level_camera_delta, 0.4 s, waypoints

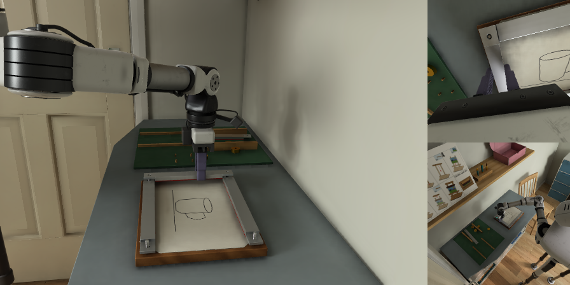R -24 358 785, 0 100 -1, 16 -1 -99, 25. Base. Camera 402, 1 34 94, 100 -2 0

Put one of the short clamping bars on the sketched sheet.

R500504502500500500488 B500500500
